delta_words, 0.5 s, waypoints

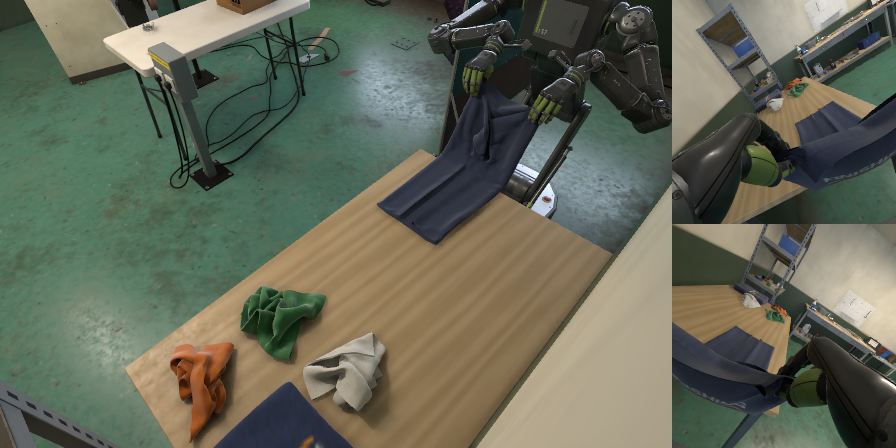R 451 813 1288, -18 91 -37, -68 -39 -63, 0, tips 16 38 126, 21 53 126, 9 53 127, -12 47 122, -27 49 109. L 600 813 1132, -38 91 -16, 67 39 63, 0, tips 16 -37 125, 21 -53 126, 6 -52 127, -12 -47 122, -27 -49 109. Base. Camera 1849, -3 76 65, 100 5 0

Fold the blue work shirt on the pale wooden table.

R up 1 away 1 tipaway 0t504539480i498479490m496485492r500500500l500500500 L up 1 close 1t504464482i498520491m499512493r500500500l500499500 B515500500
